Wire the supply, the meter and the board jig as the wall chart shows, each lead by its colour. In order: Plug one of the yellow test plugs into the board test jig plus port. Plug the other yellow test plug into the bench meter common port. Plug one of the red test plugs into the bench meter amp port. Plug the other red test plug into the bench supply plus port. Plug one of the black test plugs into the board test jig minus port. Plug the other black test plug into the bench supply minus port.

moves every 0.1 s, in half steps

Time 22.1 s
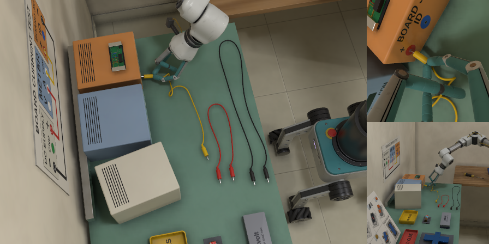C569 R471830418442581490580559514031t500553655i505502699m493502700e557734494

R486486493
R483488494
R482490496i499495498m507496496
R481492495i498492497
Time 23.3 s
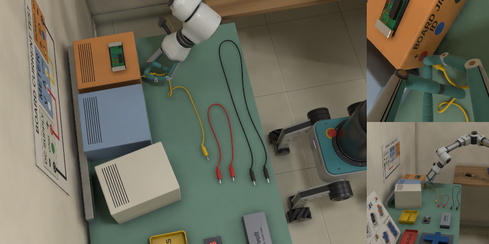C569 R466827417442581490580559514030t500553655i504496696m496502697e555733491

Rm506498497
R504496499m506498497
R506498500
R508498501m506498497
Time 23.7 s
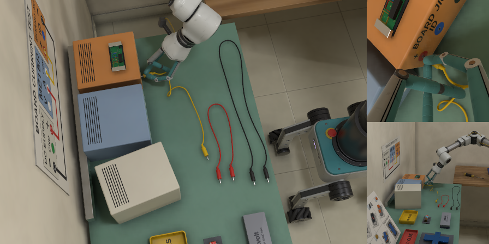C569 R466827417442581490580559514030t500553655i504495696m497502696e555733491

R509500499
hold
R505498498
R504498499
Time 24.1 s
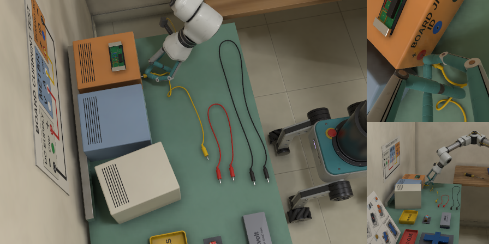C569 R467827417442581490580559514029t500553655i505495696m497501695e556733492

hold
hold
hold
Ri508510502m491506503
Ri508512503m490506504
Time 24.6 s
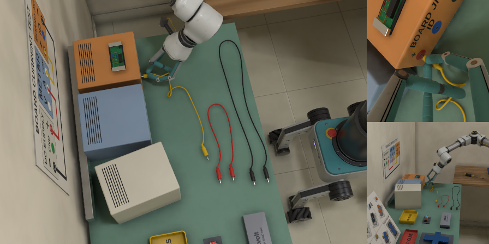C569 R467827417442581490580559514034t500553655i509501697m493504697e556733492

Rm488507505
Ri503505502
Rm499501501
Ri501501500m501499499
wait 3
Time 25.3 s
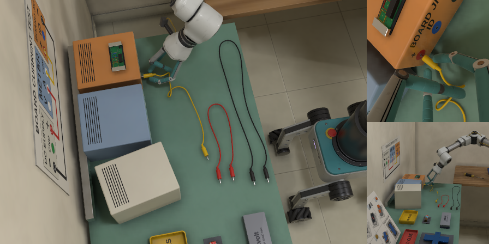C569 R467827417442581490580559514044t500553655i514508699m486508699e556733492

R510500502
R518504504
R521506506
R521506506
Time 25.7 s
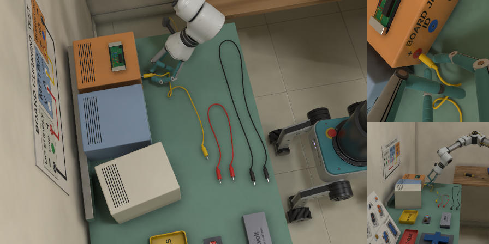C569 R469828418442581490580559514044t500553655i514508699m486508699e556733493

R516502504
R510500502
hold
hold
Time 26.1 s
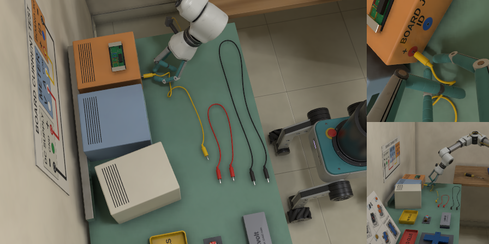C569 R470829418442581490580559514044t500553655i514508699m486508699e557733494

hold
Ri489494498m511494498
hold
Ri492495499
Ri491495498m509496498
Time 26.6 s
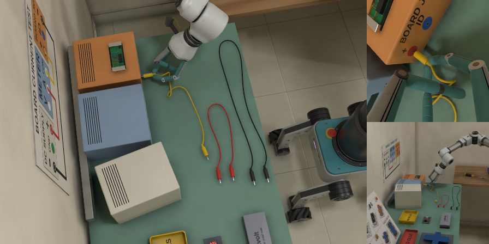C569 R471829418442581490580559514035t500553655i508504699m492504699e557733494

Ri487494497m513494497
Ri485494495m514495496
Ri483493493m517495494
Ri481494492m519495492
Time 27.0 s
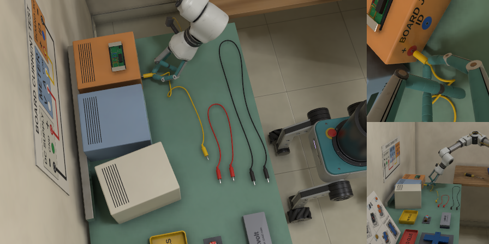C569 R471829418442581490580559514033t500553655i507502700m493502700e557733494

Ri480495492m520496492
hold
hold
R495494496
R490492492
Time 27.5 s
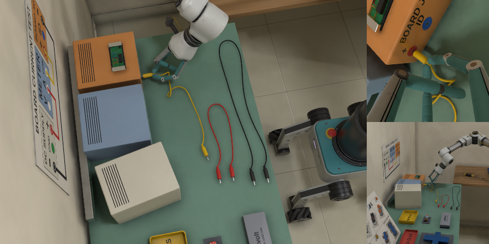C569 R470829418442581490580559514032t500553655i507502700m493502699e557733494

R486490493
R484492492
R482492496
R481492495
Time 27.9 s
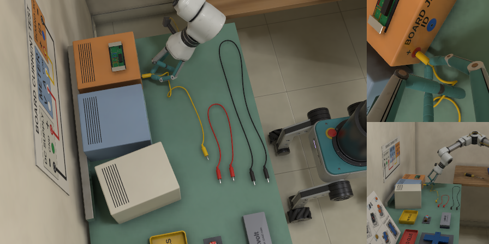C569 R469828418443581490580558514034t500553655i507505700m494506700e556733493

R479492494
R479492494i494493497m505492497
hold
Rm506492497
